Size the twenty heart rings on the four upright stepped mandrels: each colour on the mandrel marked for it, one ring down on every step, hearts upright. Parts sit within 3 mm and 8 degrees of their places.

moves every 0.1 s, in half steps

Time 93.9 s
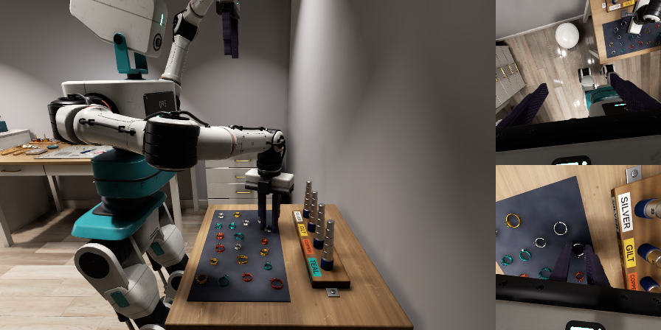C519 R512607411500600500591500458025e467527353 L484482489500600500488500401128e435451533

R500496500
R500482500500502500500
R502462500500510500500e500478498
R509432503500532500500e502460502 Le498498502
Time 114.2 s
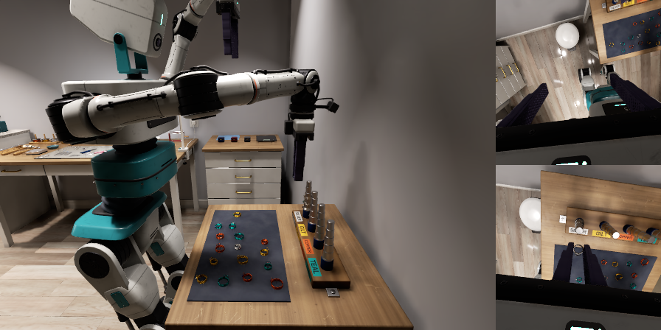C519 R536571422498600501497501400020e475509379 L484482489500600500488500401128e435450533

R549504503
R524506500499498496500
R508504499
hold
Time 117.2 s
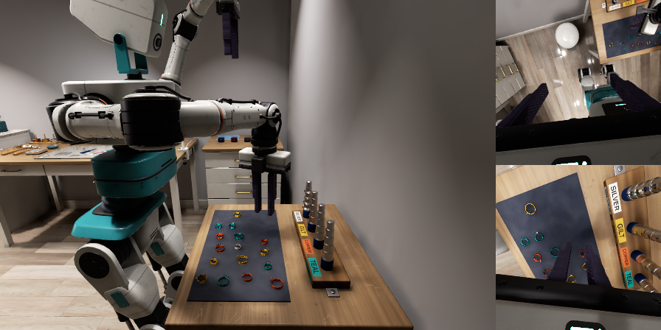C519 R507591404501600500593500463028e461517344 L484482489500600499488499401128e435451533

R440532450498400500500e454510447
R442534450500402500500
R445532453500408502500
R457526465498428502500
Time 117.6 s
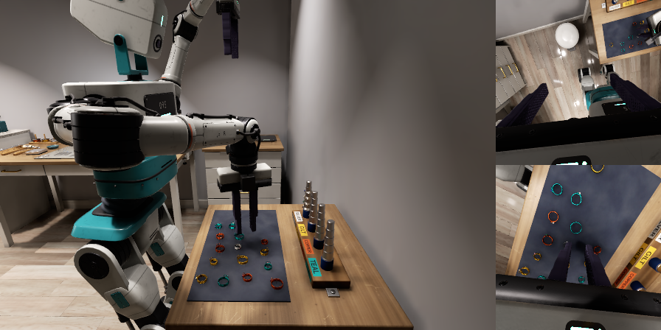C519 R494598393500600500593499536028e450521333 L484482489500600499488499401128e435451533

R472520479498452500500
R486510490500476500500
hold
hold
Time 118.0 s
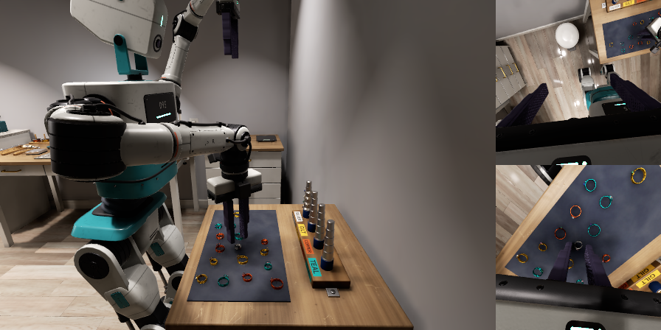C519 R490600390500600500583500556028e446522330 L484482489500600499488499401128e435451533

hold
R500516500
R500532500
R500532500
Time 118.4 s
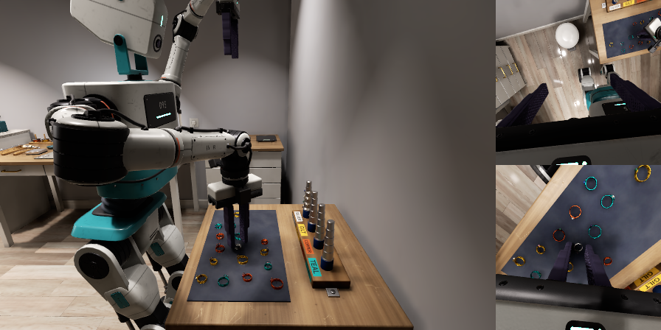C519 R490605390500600500583500556028e447523330 L484482489500600500488500401128e435451533

R500524500500500500472e505504505
R500514500
hold
hold
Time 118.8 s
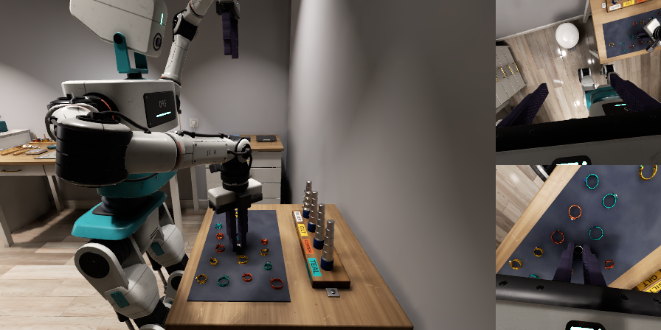C519 R490607390500600500583500556018e447524331 L484482489500600500488500401128e435450533

hold
hold
R500496500
R500484500
R502468502500506500500
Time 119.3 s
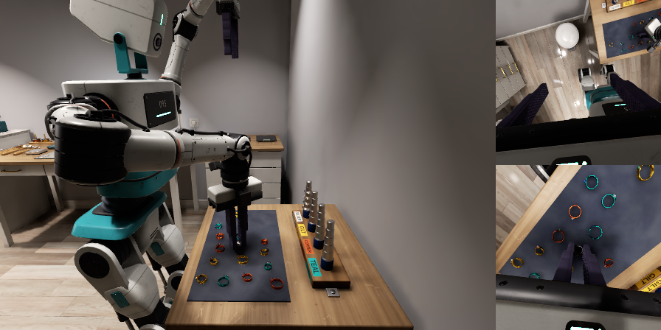C519 R490605390500600500583500555017e447523330 L484482489500600500488500401128e435450533

R514444508500534500500
R528424517500566502500
R548418530500584502500e536462532
R564424539498592500500e549458548
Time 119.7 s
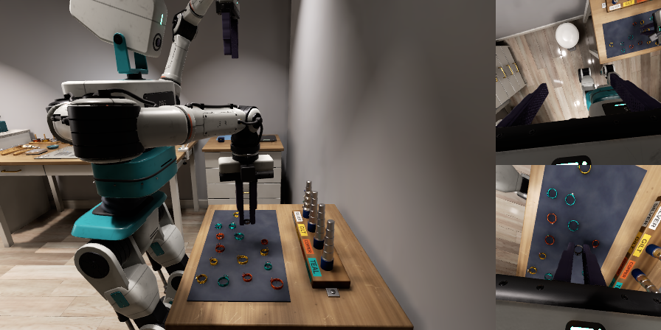C519 R498589395500600500600500507017e451517334 L484482489500600500488500401128e435451533

R573434546498594500500
R580442549500592500500
R584450550500592500500
R587458551500594498500e549474581
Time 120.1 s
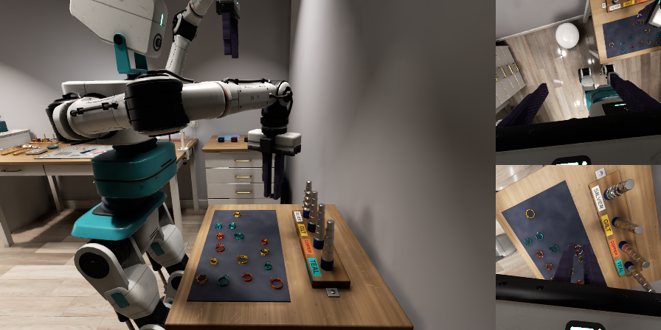C519 R516576406499600500579501439017e464511349 L484482489500600500488500401128e435451533

R589468555500594498500e547476591
R591474555500592498500
R589486551500588498500
R582494548499580496500
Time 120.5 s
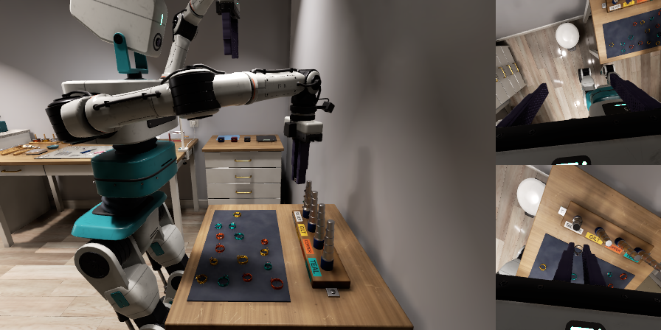C519 R535571418498600501522501403017e474508372 L484482489500600500488500401128e435450533

R561500536499560496500
R538502520499536496500
R519502507499516496500
hold
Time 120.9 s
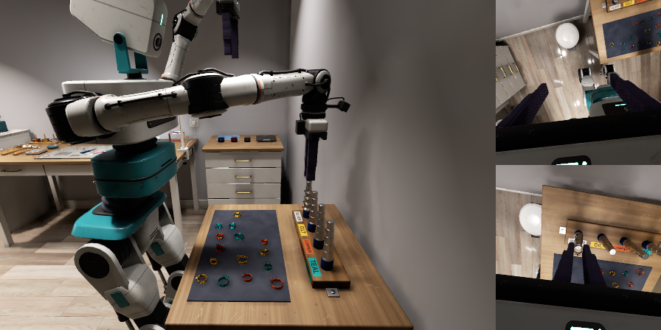C519 R542571422500600500498500400017e476510386 L484482489500600500488500401128e435450533

hold
R500500500500500500500
R500502500
R500506500
R500514500
